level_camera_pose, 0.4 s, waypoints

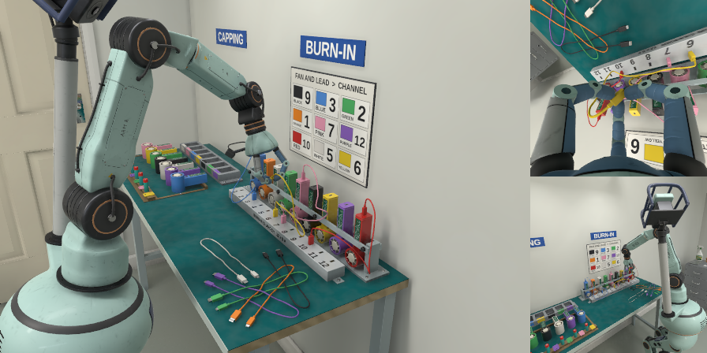R 17 460 1123, 28 94 -20, 46 5 89, 14, tips 0 -15 132, 15 9 130, -11 6 132. Base. Camera 683, 0 37 93, 100 1 0
R504615531528594480546505589014t500500500i500500500m500500500 B500500500

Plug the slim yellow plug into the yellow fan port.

R539617538536590476557500582000t500505497i495496496m506496496
